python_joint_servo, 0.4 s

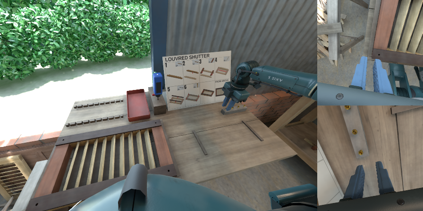R joints 89 63 -99 78 -88 81 -79, 497 -437 72, -1 0 -100, -100 -8 1, 22. L joints 133 101 -111 134 -79 111 -143, 259 385 205, 0 -1 -100, 0 -100 1, 13. Torso joints 411. Base. Head -9 43. Camera 111 -12 494, 72 -11 -68, -15 -99 0
right.servo_j([1.549, 1.101, -1.720, 1.370, -1.541, 1.408, -1.386])
right.gripper.move(0.022)
left.servo_j([2.329, 1.769, -1.930, 2.346, -1.383, 1.938, -2.502])
left.gripper.move(0.013)
torso.move(0.411)
base.move(0.000, 0.000, 0.000)
head.move(-0.152, 0.751)

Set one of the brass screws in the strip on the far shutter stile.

right.servo_j([1.521, 1.068, -1.715, 1.242, -1.534, 1.385, -1.482])
left.servo_j([2.328, 1.768, -1.930, 2.346, -1.382, 1.937, -2.501])
